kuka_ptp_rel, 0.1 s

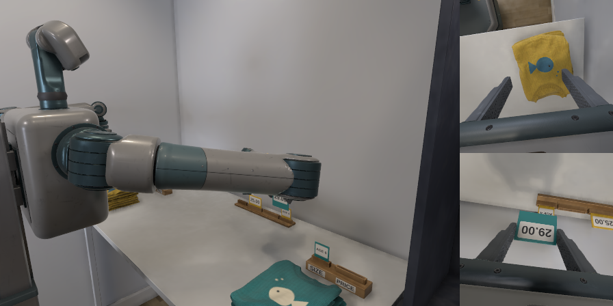R joints 80 38 -93 107 -145 71 81, 753 -167 151, 71 1 -70, 0 100 0, 79. L joints 76 102 -70 119 -84 94 18, 349 593 230, -1 -1 -100, -1 100 -1, 100. Torso joints 724. Base. Camera -114 -859 582, 64 73 -22, 75 -66 -2

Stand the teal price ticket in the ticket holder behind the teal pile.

R: PTP_REL {A1 0.54, A2 2.75, A3 -0.50, A4 1.46, A5 0.39, A6 -1.16, A7 -0.65}
R: GRIP(75.8)
L: PTP_REL {A1 0.06, A2 -0.02, A3 0.13, A4 -0.05, A5 0.08, A6 0.18, A7 -0.02}
SET_torso({t1 -1.2})
